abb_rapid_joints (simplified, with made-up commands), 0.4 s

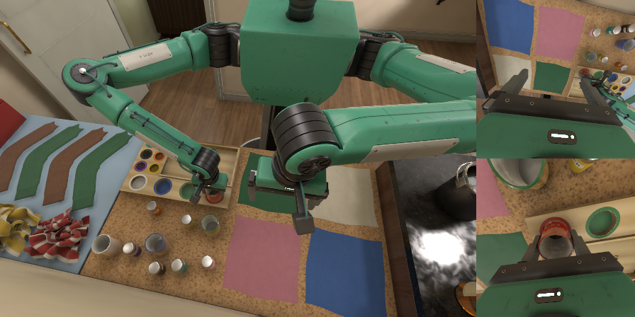R joints 101 46 -124 123 82 -64 77, 460 -212 57, 0 -1 -100, -2 -100 1, 59. L joints 112 16 -91 85 -69 97 -110, 578 3 375, 0 0 -100, 0 -100 0, 110. Torso joints 626. Base. Camera 762 -43 817, -51 -12 -85, -18 98 -3
T_ROB_R: MoveAbsJ [101.3,46.3,-124.0,122.8,81.9,-64.5,77.1], v10, fine, tool0;
T_ROB_R: g_MoveTo 59.4;
T_ROB_L: MoveAbsJ [112.1,16.2,-90.7,85.2,-69.3,97.1,-109.8], v10, fine, tool0;
T_ROB_L: g_MoveTo 110.0;
Set_torso [625.6];
Set_base [0.0,0.0,0.0];

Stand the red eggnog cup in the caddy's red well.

T_ROB_R: MoveAbsJ [101.4,46.3,-123.8,122.8,82.2,-64.6,76.9], v10, fine, tool0;
T_ROB_R: g_MoveTo 78.4;
Set_base [-0.1,0.1,0.0];
